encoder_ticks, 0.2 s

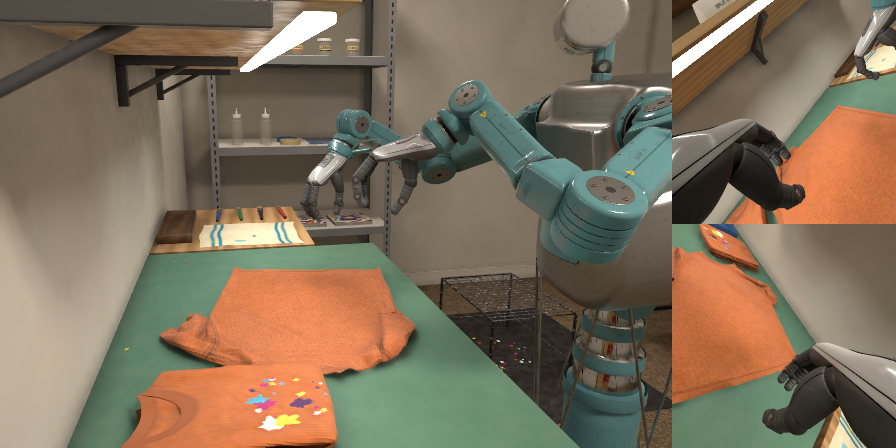R joints 70 22 -39 78 49 -85 0, 633 -153 132, -7 -6 -100, 84 54 -9, 40, tips 15 20 124, 21 75 125, 4 74 125. L joints 71 46 -48 126 40 -89 53, 537 179 222, 24 -4 -97, -96 13 -24, 40, tips 15 -20 124, 21 -75 125, 4 -76 125. Torso joints 255. Base. Camera 628 1109 414, -1 -97 -24, -100 1 0
2843,2294,1603,2933,2611,1083,2052,40,15,20,124,21,75,125,4,74,125,2852,2567,1502,3486,2506,1030,2651,40,15,-20,124,21,-75,125,4,-76,125,255,0,0,2048

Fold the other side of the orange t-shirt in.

2804,2303,1599,3032,2570,1062,2154,36,16,26,123,21,71,125,4,72,125,2826,2583,1501,3507,2490,1011,2687,35,15,-21,124,21,-73,125,4,-74,125,255,0,0,2048
